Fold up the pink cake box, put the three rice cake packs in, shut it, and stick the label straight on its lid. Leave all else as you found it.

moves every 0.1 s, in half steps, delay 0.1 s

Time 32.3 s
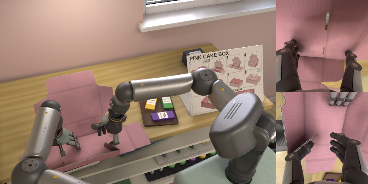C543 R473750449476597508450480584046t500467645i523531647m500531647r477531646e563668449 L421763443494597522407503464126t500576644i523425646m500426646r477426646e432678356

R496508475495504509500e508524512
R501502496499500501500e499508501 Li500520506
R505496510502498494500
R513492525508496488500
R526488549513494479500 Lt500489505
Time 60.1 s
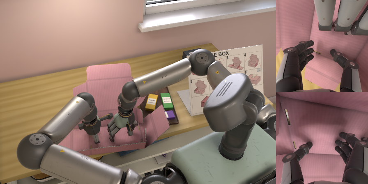C543 R489761468492599512408497461064t500464643i523555645m500545647r477545647e563661469 L457760462502594534534531411046t500532645i523469647m500469646r477469646e433671372

hold
hold
L499500499t500501500
L474498493496508499500e501490496
L443496489489518498500e501488496
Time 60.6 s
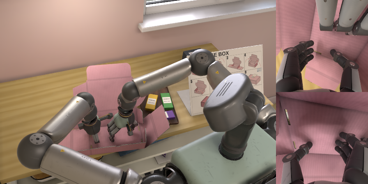C543 R489761468492599512408497461064t500464643i523555645m500545647r477545647e562661468 L456760463502594534534531411046t500532645i523469647m500469646r477469646e433671372

L407492484483528498500e505490507
L387494483476532497500e512488529
L395492492474530496500e525486565
L415494502473522497500e541486595
L443496519472508502500
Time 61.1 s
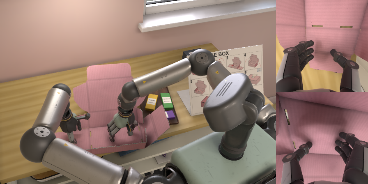C543 R489761468492599512408497461065t500463644i523554645m500545647r477545647e562661469 L432759459511598515512514402047t500533645i523469647m500469646r477469646e436667378

L468498533469496508500
R511522502 L482502535471492512500
R507520501 L488502535475490516500
R500512497501500499500 L494504524487492512500e570534578
R491504495500500500500 L499510510495498506500e532514531
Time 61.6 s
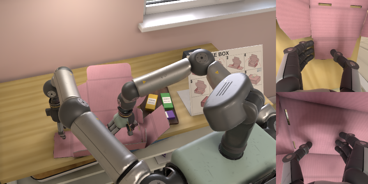C543 R489761468492599511408497461065t500462644i523554645m500545647r477545647e562661468 L421759465506599489513488402047t500533645i523469647m500469646r477469646e457671411

R490502494 L498516496e506512508
R494500495501500501500 L502516491500498500500
L505510483500494500500
L510504471499492501500
L513500452499486501500
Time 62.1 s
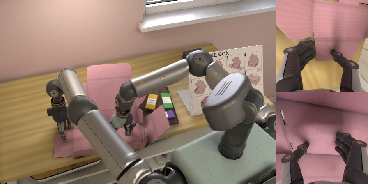C543 R487761467492599511408497461074t500454645i523545646m500545647r477545647e561661467 L420762465504599486516486402047t500533645i523469647m500469646r477468646e459673412

L515500438500480500500
L514500433500478500500
L513500437500480500500
L514500451500484500500
L511500467499490499500e486494474
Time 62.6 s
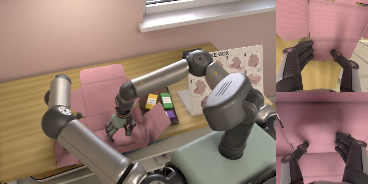C543 R486761466492599511408497461075t500453645i523546646m500545647r477545647e561661467 L424762450505599488533487406047t500533645i523467647m500468646r477468646e443667393

L507500483499494499500i500502499
Li500503499
hold
hold
R503494500r500501500 L501488501
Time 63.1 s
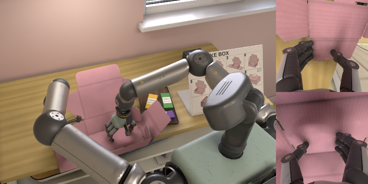C543 R487761467492599511408497461075t500453645i523546646m500545647r477545647e561661467 L425762446507599488538487408047t500533645i523468646m500469646r477468646e441666388

R503488500t500498500i500502501m500502500r500502500 L500476503i500502500
R504484501t500496500i500503501m500504500r500504500 L502466504501502501500i500501500
R509486502i500503500 L508460499504502501500i500499500
R514490505501498499500 L521452489510504501500
R520494507 L533446478517508502500
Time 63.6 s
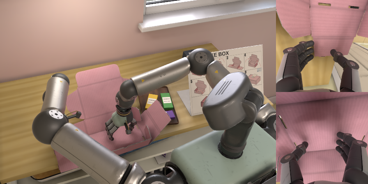C543 R487759467492599511408497461081t500450645i523549647m500549647r477549647e562659467 L425755447506599490536489408047t500533645i523470646m500469646r477468646e441663387

R519496509501498499500 L542446468523512504500
R516498506501498499500 L551448460527514505500
R510502504 L556458458526512504500e479496394
R506508502 L560468457523512504500
R503512500 L565480448519512506500
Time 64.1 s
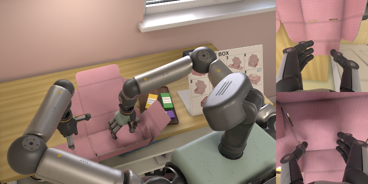C543 R491759469493599512409499459082t500449645i523549646m500549647r477549647e564658469 L438742438502599513526512404047t500533645i523469646m500469646r477468646e434658359

R503514500 L570486436513512506500
R504516496 L572490428510510506500
R505516494e494506498 L569494431510510506500e500522433
R505520494 L548504452509506505500
R507522493 L521516479509500502500
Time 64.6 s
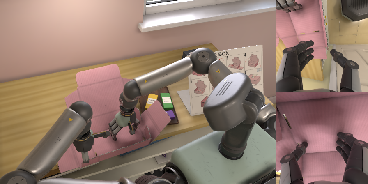C543 R491761469492599512408497460082t500449645i523549645m500549647r477549647e564660469 L456739421498596526515526405047t500533645i523469646m500469646r477468646e432664337

Rt500499500i500500502 L503536497507492501500
L495550503506486500500
L496534504504490498500
Ri500501502 L499514501
hold
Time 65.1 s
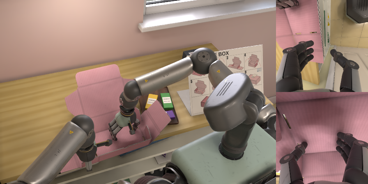C543 R491761469492599511408497460083t500449645i523549646m500549647r477549647e564660469 L456747420495595531522532408047t500533645i523469646m500469646r477468646e431670333

Ri500501502
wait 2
Ri500502503
hold
L503496500
hold
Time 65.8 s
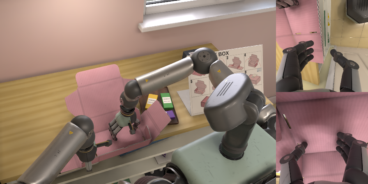C543 R491761469491599511408496460083t500449645i523549647m500549647r477549647e564660470 L457748420495595531522532408047t500533645i523469646m500469646r477468646e431671332

hold
Ri500503501
hold
L500500500
R505524494 L496508507501498501500
R505526494505498494500 L492516515504498501500
Ri500504501 L489518525504498501500
L487516536
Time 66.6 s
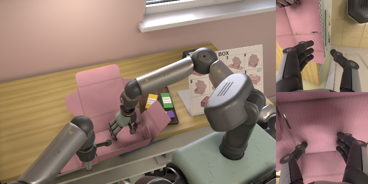C543 R491761469491599511409496460083t500449645i523549647m500549647r477549647e564660470 L456749422495594533522533408047t500533645i523469646m500469646r477468646e431671333

L485504556e499476555
L486490567496500499500e501464571
L490488550e503472551
L499494523
L500496506t500498499
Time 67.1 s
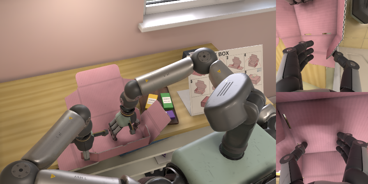C543 R491761469491599511409496460083t500449645i523549646m500549647r477549647e564660470 L452750435495595531523532408049t500535645i523469646m500469646r477468646e431666346

Ri500504502 Lt500497499
L500498500t500496499
Ri500505502
L502498504499500499500t500495499
L506500521491500495500
Ri500505501 L514500539484500494500
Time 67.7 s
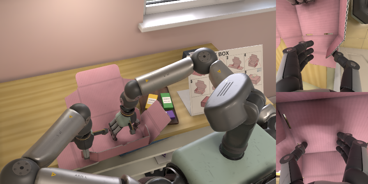C543 R491761469491599511409496460083t500449645i523549647m500549647r477549647e564660470 L452750436495595531523532408049t500535645i523469646m500469646r477468646e431665347

L529500549484500491500
Ri500506501 L541502547488498489500t500496500
L547502531495492485500
L553500515504486480500t500496500
L555506495509486478500e492516482
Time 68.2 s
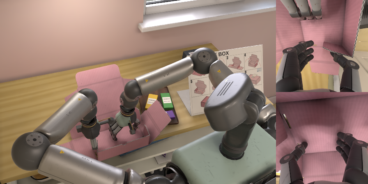C543 R491761469491599511409497460082t500449645i523549646m500549647r477549647e564660470 L460751446504598520528518406046t500532645i523469646m500469646r477468646e434661365

L551512478507488480500
L534510479503492487500t500500501
L518506489501496493500t500501500
Lt500502500
Ri500506502 L496500502499502504500t500503500
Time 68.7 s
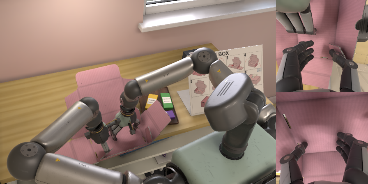C543 R491761469491599511409497460083t500449645i523549646m500549647r477549647e564660470 L471752443516595526539518410043t500530645i523469646m500469646r477468646e432665359

L472492510495512517500
L449486519492518527500t500503500
L433490515491514522500t500503500
L425500503496506507500
Ri500506501 L416512487502494486500t500501500e486524456
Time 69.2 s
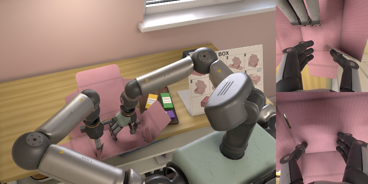C543 R491761469491599511409496460082t500449645i523550647m500549647r477549647e564660470 L460751446504598520528518406046t500532645i523469646m500469646r477468646e434661365

L407522479505486470500e482536439
Rt500498501 L403518483504486474500
L405510496502492486500
Rt500499500 L406502521
Rt500499500 L412502548
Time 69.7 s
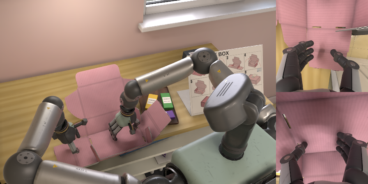C543 R491761469491599511409496460083t500449645i523549647m500549647r477549647e564660470 L436755443519595523538515409047t500533645i523469646m500469646r477468646e430668355

Ri500507501 L431512581e519498602
L454524601501500501500e529506622
Ri500507501 L489520581
L520512547
Ri500507501 L537500509
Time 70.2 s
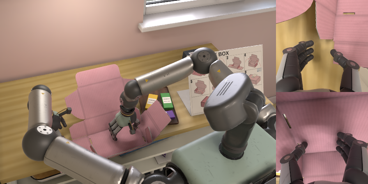C543 R491761469492599511409497460083t500449645i523549646m500549647r477549647e564660470 L420758462520595523538514409047t500533645i523469646m500469646r477468646e436669378

L544490477
L544482448
L541480432
L525486453
L509496484499500499500i500502500
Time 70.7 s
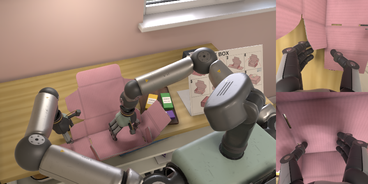C543 R491761469492599511409497460082t500449645i523549646m500549647r477549647e564660470 L431756455519595524538516409047t500533645i523467646m500469646r477468646e432668366

L503500500
hold
Li500503501
Ri500508501
Rt500498499
hold
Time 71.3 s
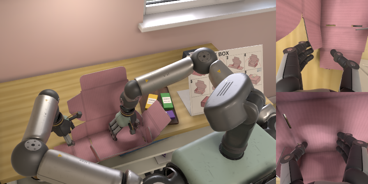C543 R491761469492599511409497460082t500449645i523549646m500549647r477549647e564660470 L432755453519595524538515409047t500533645i523468647m500469646r477468646e432668364

L501502499
hold
Li500503499
hold
Rt500498501 L511500491499500501500
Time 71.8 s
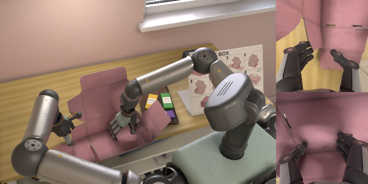C543 R491761469491599511409496460083t500449644i523550646m500549647r477549647e565660470 L432755452519595524538515409047t500533645i523469647m500469646r477468646e432669364

L527500473499500504500
L543500461496500507500e497492468
L554500460495498509500e498490475
Rt500498500 L561500479498498511500e501492490
L566502507507500514500
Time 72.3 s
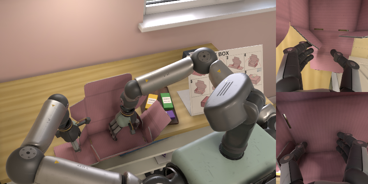C543 R491761469491599511409497460083t500449645i523549646m500549647r477549647e564660470 L441755445514597522539515409047t500533645i523469646m500469646r477468646e431667358

L564504533511500515500i500501500
L550508552512500513500
L535512557512500508500i500499500
L522516554510500504500i500498500
L511518545507500501500
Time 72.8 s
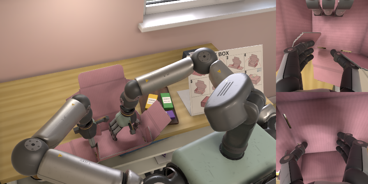C543 R491761469491599511409497460083t500449645i523550646m500549647r477549647e564660470 L454757455503595532537528412047t500533645i523471646m500469646r477468646e432667364

L508518534506502500500e506504529
L503512521i500498501
Li500497501
hold
hold
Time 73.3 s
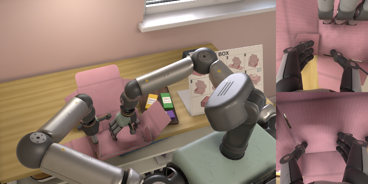C543 R491761469491599511409497460083t500449645i523550646m500549647r477549647e564660470 L455760462503594534536531412046t500533644i523469647m500469646r477468646e433668370

hold
L496490480498496506500t500505501i500493500m500496500r500496500
Rt500497501 L491476462491494510500t500509501i500488500m500493500r500493500
L476472458491496508500t500514500i500484499m500490500r500490500
L459478461493500499500t500512500i500482499m500488500r500489500
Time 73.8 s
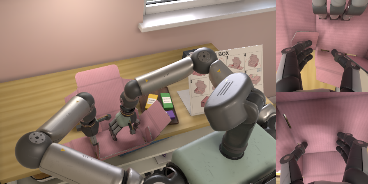C543 R491761469491599511409497460083t500449645i523550646m500549647r477549647e564660470 L454757457498595531537529412055t500538645i523462647m500465646r477464646e433666369

Rt500497500 L441488464496504486500t500512499i500481498m500488500r500488500
L431494469498504475500t500511500i500489500m500488500r500488500
L442494478498504466500t500512500i500494500m500488500r500488500e492514466
L461494490496502459500t500512500i500496501m500488500r500488500
L470492500493500451500t500512500i500493501m500488500r500488500
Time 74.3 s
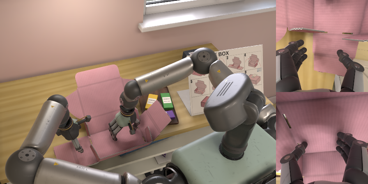C543 R491761469492599511409497460083t500449645i523549646m500549647r477549647e564660470 L439754449519594527539518410090t500554645i523443646m500447647r477447647e431668357

Ri500509501 L472494505488496444500t500511500i500491501m500488500r500488500
L476492509485494441500t500510500i500490500m500489500r500489500
L481494510484492440500t500510501i500490500m500489500r500489500
L484494515487488443500t500511499i500489498m500489498r500489498e538524619
Rt500497499 L486492519488486447500t500513496i500489496m500489496r500489496e539534607
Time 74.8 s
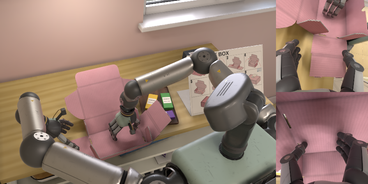C543 R491761469492599511409497460083t500449645i523549646m500549647r477549647e564660470 L433752450564574519545484412124t500570646i523428647m500428647r477428647e433673374

L487490518487486451500t500514494i500489494m500489494r500489494e530550580
L491490516486486450500t500515492i500489493m500488493r500488493e520572550
L498494517484482449500t500514491i500488492m500488492r500488492e507586522
Rt500498500 L504498520484476449500t500514490i500488492m500488492r500488492e505590507
L508496521483474453500t500513489i500487492m500487492r500487492e501574496
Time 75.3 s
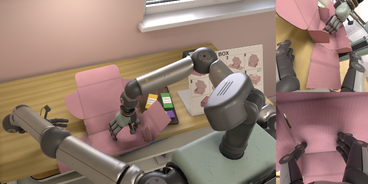C543 R491761469491599511409496459084t500448644i523550646m500549647r477549647e564660470 L431750455589540523542451423126t500588637i523412638m500412638r477412638e440687392

L514496520486478461500t500513489i500487492m500487492r500487492e501554493
L527500521488484471500r500488492e496532489
L543504524490492484500i500496497m500496497r500488490e493508486
Rt500499501 L558508525r500488489
L574508525r500489490
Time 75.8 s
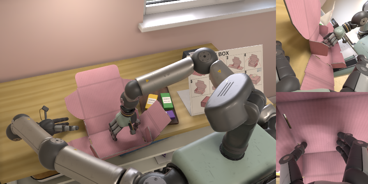C543 R491761469491599511409496460084t500448644i523550646m500549647r477549647e564660470 L436746461591521535540437434126t500602626i523398629m500398629r477402632e438696388

Rt500500501 L575508521r500490491
L559508509t500500499
L542510495498508496500
L531514477507518501500r500497497
L526514464516526503500r500499499
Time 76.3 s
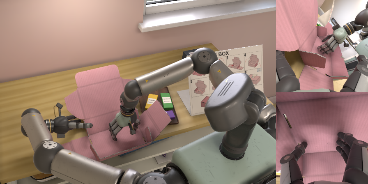C543 R491761469492599511409497460083t500448645i523550646m500549647r477549647e564660470 L449746464592522533540440431126t500602625i523397629m500397629r477393624e436695384

L521512458520532504500r500501500
Ri500507502 L516510458522532506500
L509508463523528507500r500503502
L504512466523524507500r500500501
Rt500501500i500507501 L501516469523520504500i500501501r500499500
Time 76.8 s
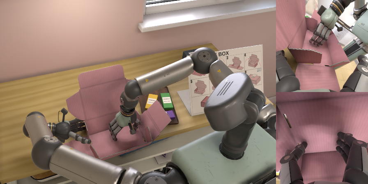C543 R491761469491599511409496460083t500448645i523550647m500549647r477549647e564660470 L453749453596524514523458412126t500602625i523397628m500397629r477398629e435689384

L500518473523514504500
L501522477524510506500
Ri500506501 L506524481527504505500i500501500r500501500
L509532484530498505500
L511532488532492507500
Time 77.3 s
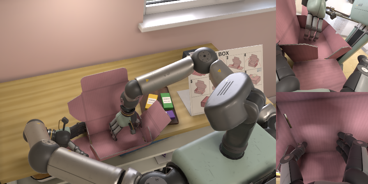C543 R491761469491599511409496459083t500449645i523551647m500549647r477549647e564660470 L453755447596525510515482403126t500602625i523398628m500397629r477398629e434689380

L511528491530488505500
L511522494524486506500
Ri500505500 L513514498517482505500i500498498
L517510502510478504500i500497498
L519506503504478501500
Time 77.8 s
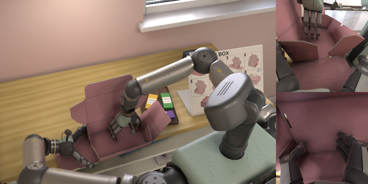C543 R491761469491599511409496459083t500448645i523551647m500549647r477549647e564660470 L457761446592526529528506404126t500602625i523400630m500397629r477398629e430695364

Rt500501500 L516502503500480500500i500497498
L510498506497484497500
L506494511493490496500
Ri500504502 L502492515490496496500i500502501
L499492513491498495500
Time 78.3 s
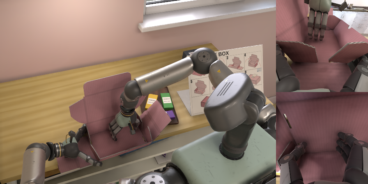C543 R491761469492599511409497460083t500448645i523551646m500549647r477549647e564660470 L459760448588526541541504409126t500602625i523395627m500397629r477398629e429701351

L501494508i500503502
hold
Rt500502500i500504502 Li500499499
L503498503499500501500
hold
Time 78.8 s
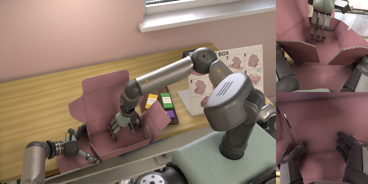C543 R491761469492599511409497460084t500448645i523550646m500549647r477549647e564660470 L459760449588525541542500409126t500602625i523399630m500397629r477398629e429701353

Lt500501500i500498498
Rt500503501
Lt500492508i500505505m500508507r500505505
Ri500503502 Lt500490510m500510508r500510508
L503498500t500486512m500510508
Lt500485512m500510507r500510507
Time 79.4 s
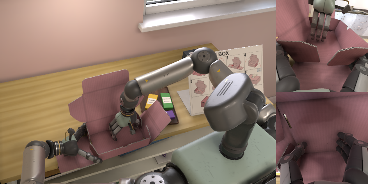C543 R491761469492599511409497460084t500448645i523550646m500549647r477549647e564660470 L458760449588526541542500409126t500600628i523400631m500404635r477404634e429701353

Lt500485511i500504503m500511507r500510506
Rt500504500 Lt500484511m500511507r500509506
Ri500504502 Lt500484510i500503502m500511506r500509505
Lt500484510m500511506r500507504
hold
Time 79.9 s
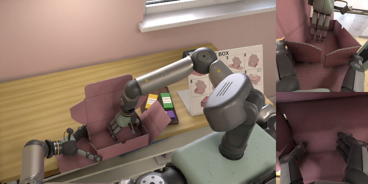C543 R491761469491599511409496459083t500448645i523549646m500549647r477549647e564660470 L458759448588526539541499409126t500589637i523405634m500413640r477415641e429700354

Rt500504501i500505502 L510504506m500509504r500506503
Lm500511505r500508504
hold
Rt500503500i500506502
R504520496504500496500t500504500i500499501m500497500r500498500 Lm500509505
R503508497501500499500t500507500i500494500m500493500r500494500
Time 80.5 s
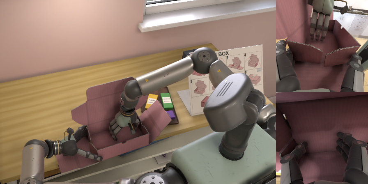C543 R491761469491599511409496460082t500450645i523548647m500549647r477549647e565660470 L458759448588526539541499409126t500589637i523405635m500416641r477416642e429700354

R501492499500500500500t500510500i500491500m500490500r500491500
R500474497t500511500i500489500m500489500r500489500
R501448499504498501500t500509500i500488500m500488500r500488500
R503420497507498507500t500507500i500489500m500489500r500488500
R503398503509496514500t500508500i500495500m500495500r500495500e541438496
